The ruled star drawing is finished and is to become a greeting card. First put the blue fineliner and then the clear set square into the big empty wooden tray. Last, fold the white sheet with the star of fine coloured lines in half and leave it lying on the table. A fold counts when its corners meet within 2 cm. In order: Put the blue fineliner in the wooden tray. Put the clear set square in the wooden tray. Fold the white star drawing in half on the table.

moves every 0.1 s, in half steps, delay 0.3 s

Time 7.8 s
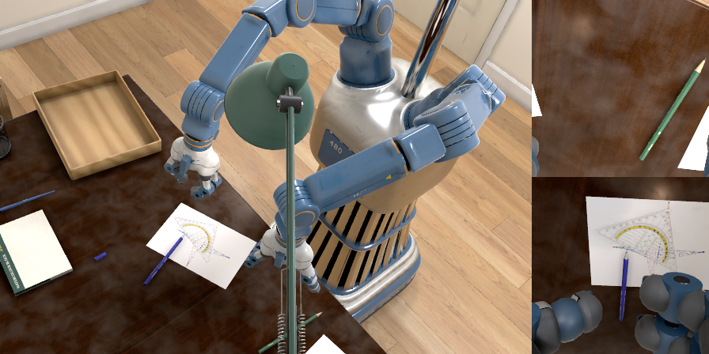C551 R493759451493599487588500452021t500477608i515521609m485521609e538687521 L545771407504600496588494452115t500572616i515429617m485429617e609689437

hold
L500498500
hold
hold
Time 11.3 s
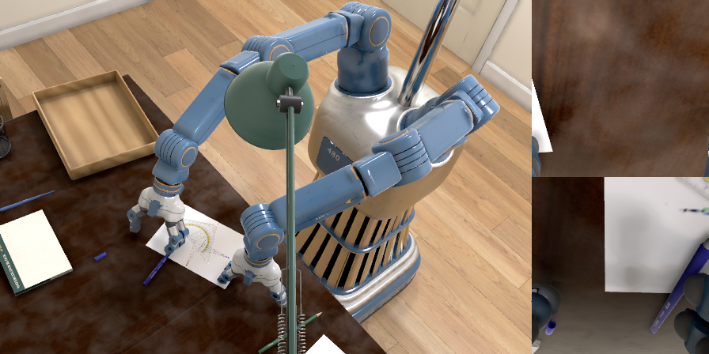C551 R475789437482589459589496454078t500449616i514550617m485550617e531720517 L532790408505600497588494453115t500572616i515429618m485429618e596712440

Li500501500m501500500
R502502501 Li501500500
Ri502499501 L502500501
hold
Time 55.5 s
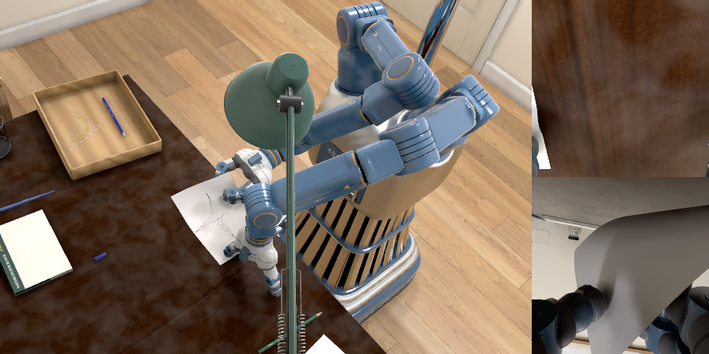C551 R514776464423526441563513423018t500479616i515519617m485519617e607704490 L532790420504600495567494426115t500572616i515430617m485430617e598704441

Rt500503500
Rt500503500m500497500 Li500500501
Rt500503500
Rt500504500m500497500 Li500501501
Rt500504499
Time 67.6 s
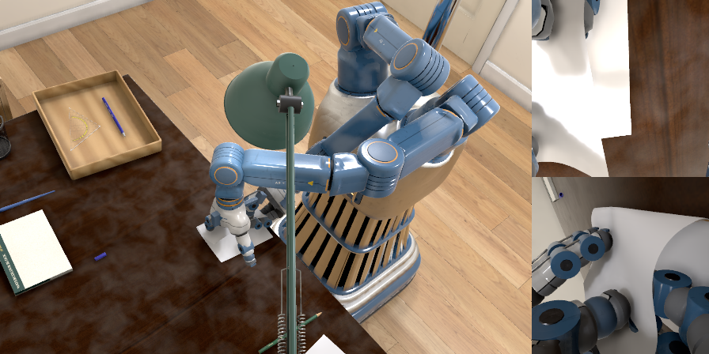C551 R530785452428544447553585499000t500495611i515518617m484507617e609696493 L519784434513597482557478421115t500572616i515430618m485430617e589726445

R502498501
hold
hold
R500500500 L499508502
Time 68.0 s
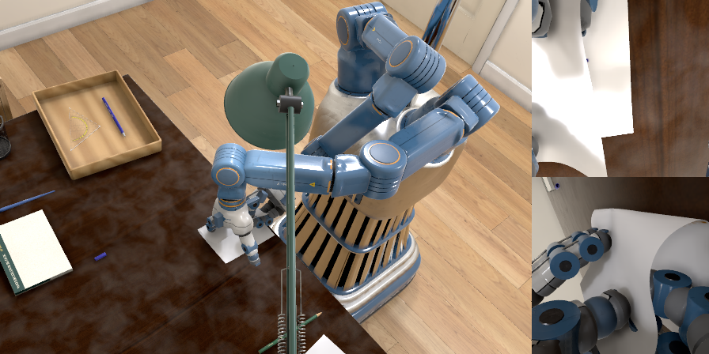C551 R530785452430544444552585502000t500495611i515518617m484507617e608695493 L520784433514598483560478423115t500572616i515430618m485430617e590726444

L498516503
L497518505e499516502
L498516503
L501510503
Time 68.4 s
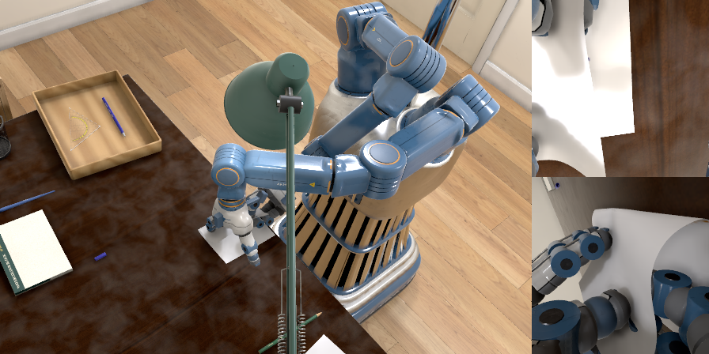C551 R531785452430544444552585502000t500495611i515518617m484507617e608695493 L520785434514598483560478423115t500572616i515430618m485430617e590726444

hold
hold
Rt500490504i500498500m501506500
Rt500484505i500501501m501514502 Li500499499
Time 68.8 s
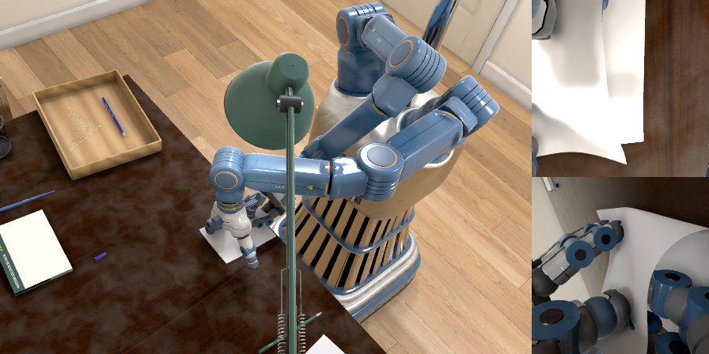C551 R530785452430544444552585502000t500495611i515518617m484507617e608695493 L520787434514598483560478423115t500572616i515430618m485429617e589729445

R500498500t500479505i500501500m501518501
Rt500488503m501511501
Rt500496501m500504500
Rt500501500 Lm499500501
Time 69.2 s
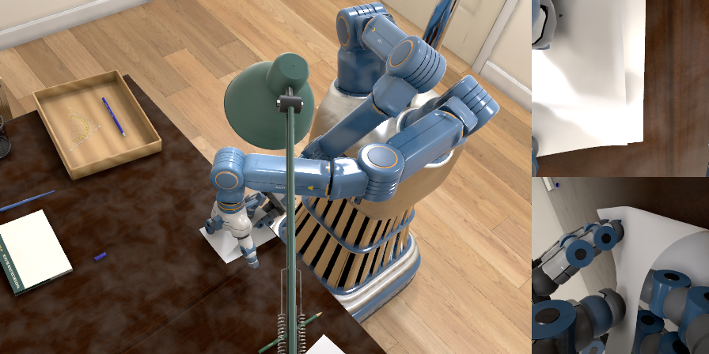C551 R531785452430544444552585502003t500489614i515518617m484510616e608695493 L520787434513598483560478423115t500572616i515430618m485429617e590729445

hold
R502498501m500499500
R502496501t500501500
R506496506 Li500500501
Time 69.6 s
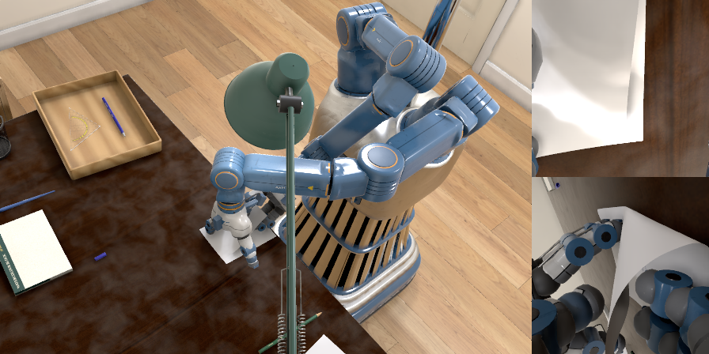C551 R530785452430544444552585502019t500478616i515519617m485520617e608695493 L520788434513598483560478423115t500572616i515429617m485429617e590729445

R515494513e506488506
R532492528 Lm499500499
R544492539 Lm500500499
R548492541501498498500 Li500502500m500497497
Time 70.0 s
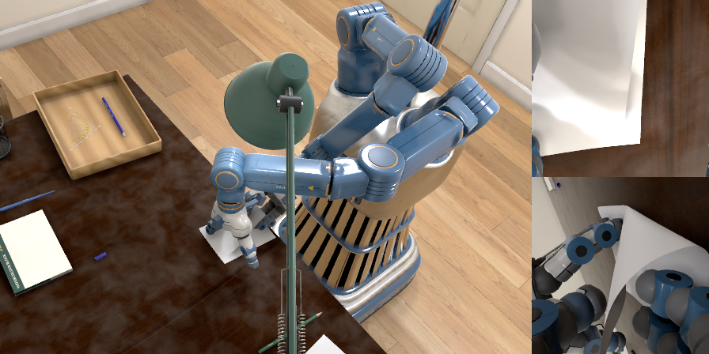C551 R531784453430544444552585502018t500479616i515519617m485519617e608695494 L520787434513598483560479423115t500572616i515429617m485430618e590729444

R537488540504496493500 Lm500497497
R504484530510490483500 Lm500496496
R472484521517482475500
R451484513520478470500 Lm500498496
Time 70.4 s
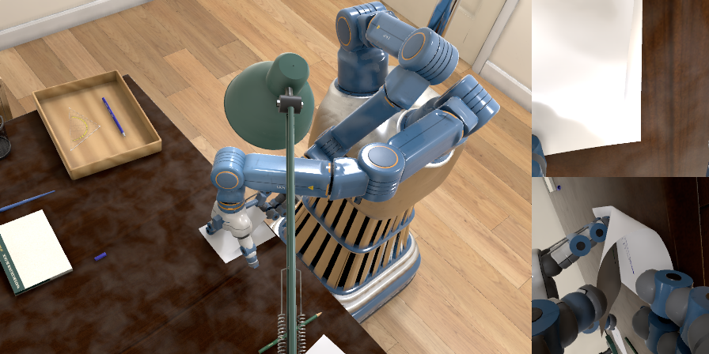C551 R540783460431545443553585503017t500479616i515519617m485519617e614691497 L520787434513598483560479423115t500572616i515429618m485431618e590729444

R444482505517478471500 L500502500m500501497
R440486488512486479500 Li500499500m500501500
R442492473506494490500 Lm500501502
R455496470
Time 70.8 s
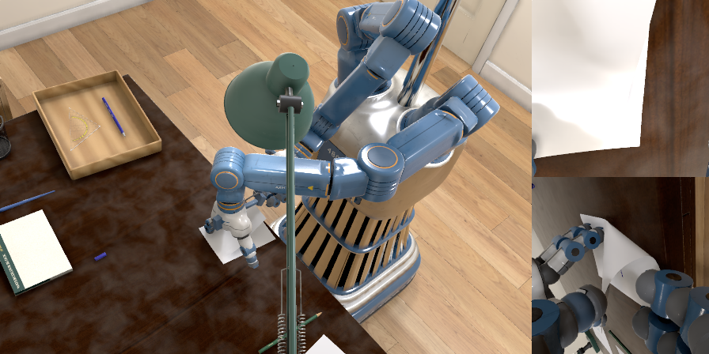C551 R536779465447562442565573518017t500480616i515519617m485519617e596675504 L520788434513598483560479423115t500572616i515430617m485428616e590729444

R468498475
R483500486
hold
Li499499500
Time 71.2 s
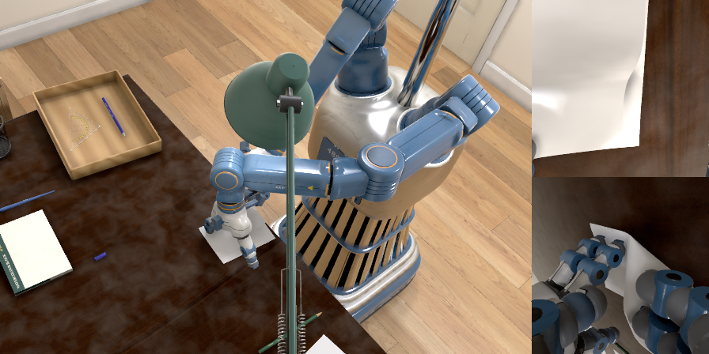C551 R524777461457570442571566527017t500480616i515519617m485519617e578671511 L520788434513598483560479423115t500572616i516429617m485428616e590729445

hold
Lm500501501
hold
hold
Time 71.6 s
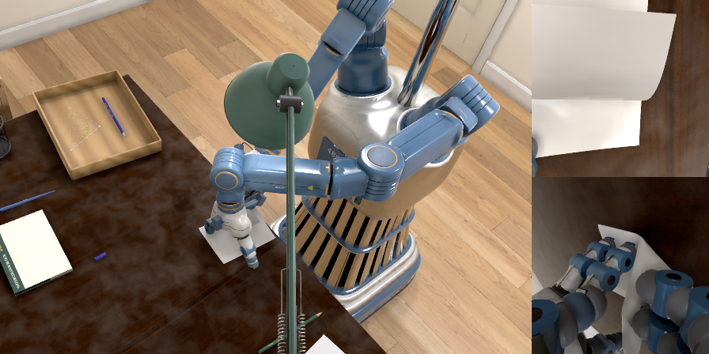C551 R522777459457570442571566526017t500480616i515519617m485519617e576672511 L520787434513598483560479423115t500572616i515429618m485429617e589729445

R508500507
R516500516
R526498527e508488509
R533500535e512486511 Li499500499
R535500539e521488507
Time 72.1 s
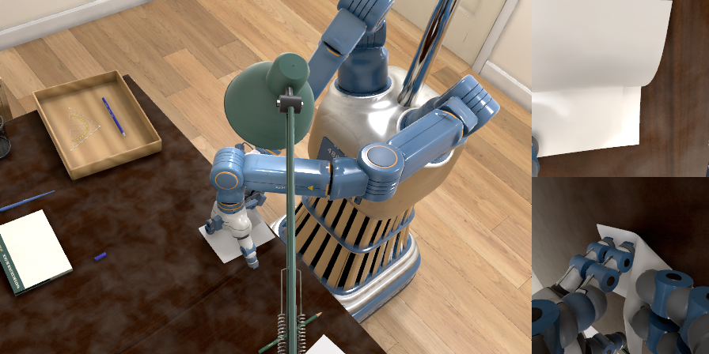C551 R523777460457570442571565526017t500480616i515519617m485519617e577671511 L520787434513598483560479423115t500572616i515429618m485429617e589729445

R535500536 Lm501500500
R528500528
R519500520
R509500512
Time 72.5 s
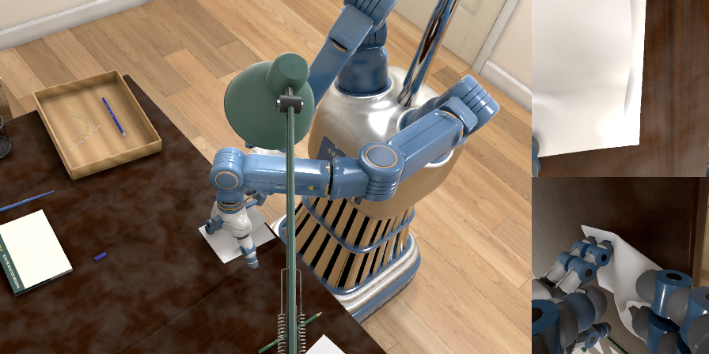C551 R530777468457569442571566526017t500480616i515519617m485519617e582668513 L520788434513598483560479423115t500572616i515429617m485430618e589729445

Li501500500
R500500500
hold
hold
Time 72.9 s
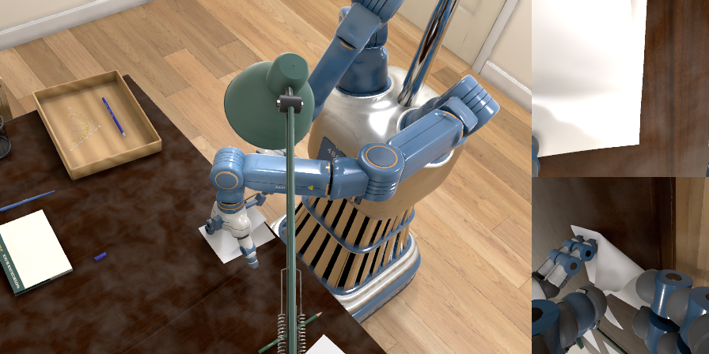C551 R534777472457569442571566526017t500480616i515519617m485519617e583667513 L520788434513598483560479423115t500572616i515429617m485430618e590729445

R501494498502498501500
R499486497 Lm500500499
R495480493 Li500500501
R489476487
R479482476
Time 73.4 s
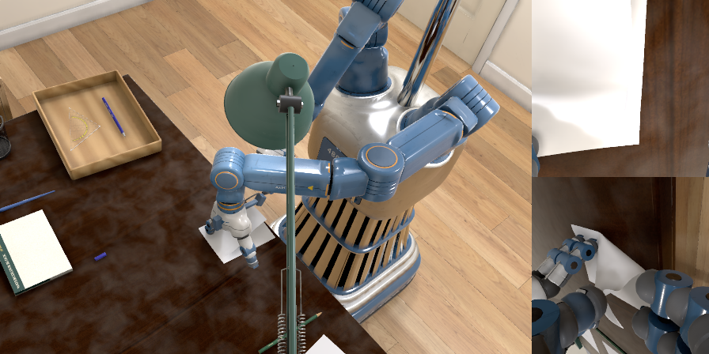C551 R534776471457570443570566527017t500480616i515519617m485519617e583667514 L520788434513598483560479423115t500572616i515429617m485429618e590729445

R469492466
R463500460 Lm500500501
R463502460
R474510469
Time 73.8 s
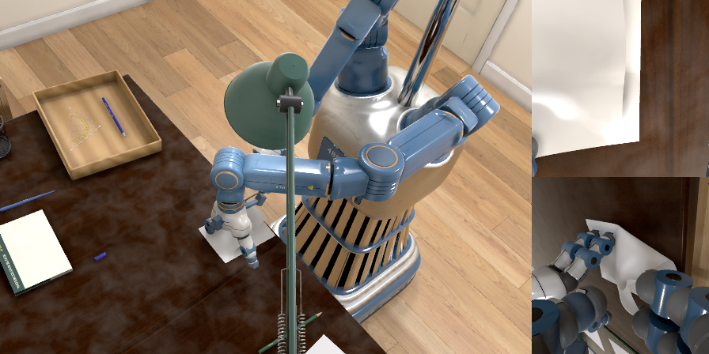C551 R530772467457570442570566527017t500480616i515519617m485519617e583665516 L520787434513598483560478423115t500572616i515429618m485429617e590729445

R487520479
R496528486 Li500500499
R500532493
R499532497
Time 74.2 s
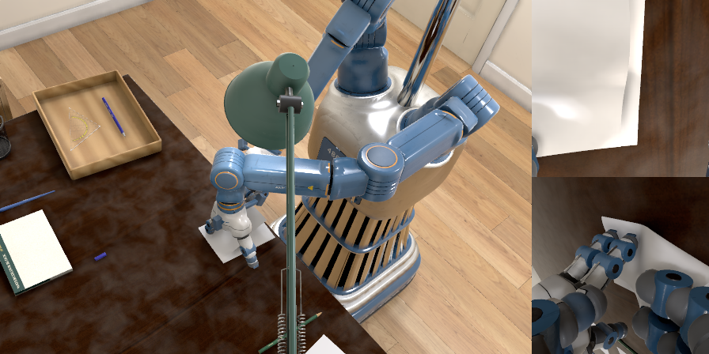C551 R523775459457570443570566527017t500480616i515519617m485519617e578670512 L520787434513598483560479423115t500572616i515429618m485429617e590729445

R497532501
R497526501
R500520500
R500510500
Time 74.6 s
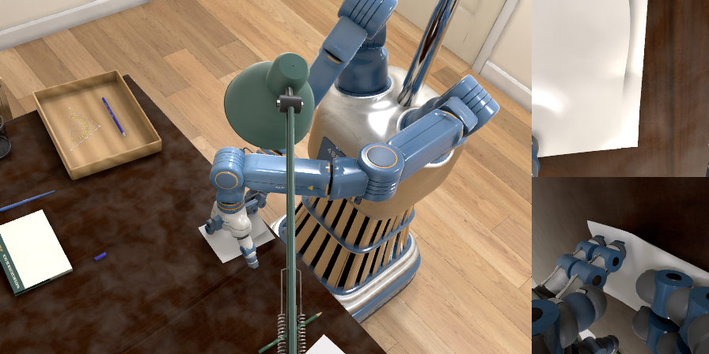C551 R523782458457570443570566527017t500480616i515519617m485519617e577676507 L520788434513598483560479423115t500572616i515429617m485429618e590729445

Lm499501500
Li500500501
hold
Lm499501500
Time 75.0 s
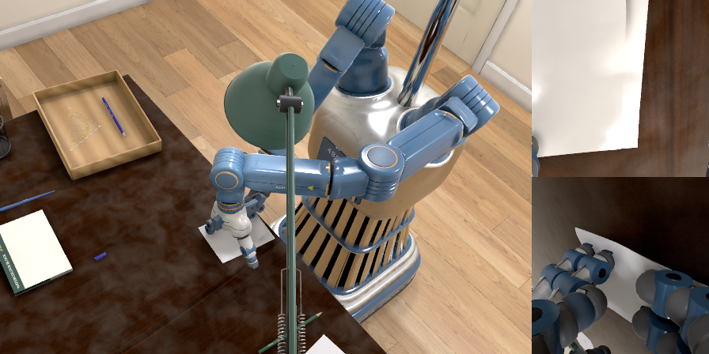C551 R523785458457570442570566527017t500480616i515519617m485519617e576678506 L520788434513598483560479423115t500572616i515429617m485429617e590729445

hold
hold
R499504502
R499510502e489506498
R498514503 Li500500499m501500500
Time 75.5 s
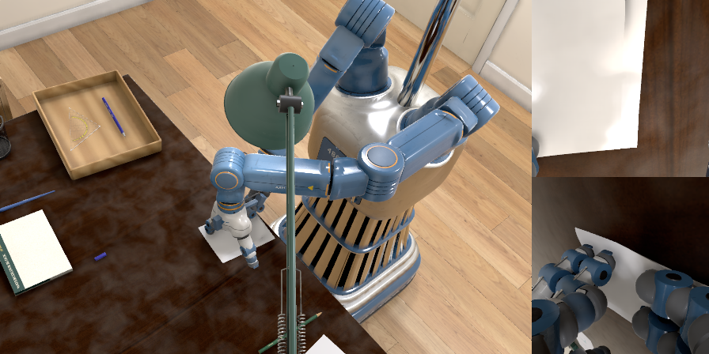C551 R523785458457570442570566527017t500480616i515519617m485519617e576678506 L520787434513598483560479423115t500572616i515430618m484430617e590729445

R500512504
R507508508 Lm501499500
R514506515i501501501
R521504519
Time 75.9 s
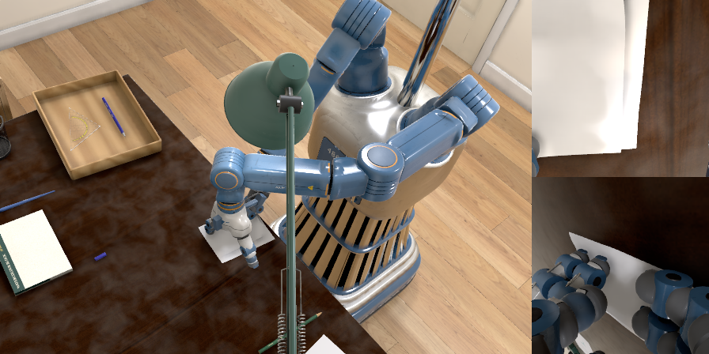C551 R523787459457570442570566528017t500480616i514518616m485519617e575679505 L520788434513598483560479423115t500572616i515429617m484430617e589729445

R524502518i502504503 L500498500
R520502514i502506503 L500488500
R511502509 L499480502500500500500
R506502506i502507503 L495482501502502504500i500500501
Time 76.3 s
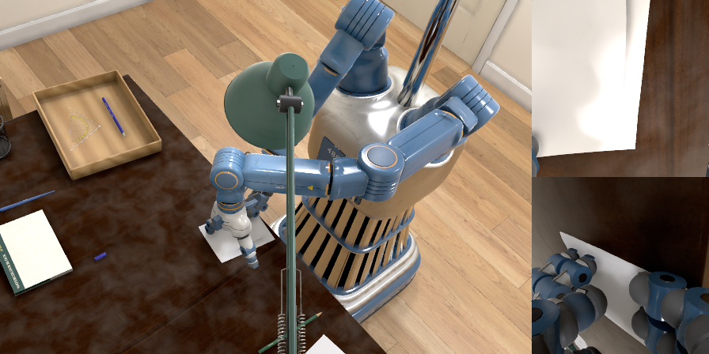C551 R526788462457570442570566527015t500480616i514515616m485519617e577678505 L520787434513598483560478423115t500572616i515429617m485429617e589729445

Ri502508503 L490492501506504506500
L486502501510506506500
Ri503509503 L483506502512508507500
Ri503510503 L483510502511508509500i500501500
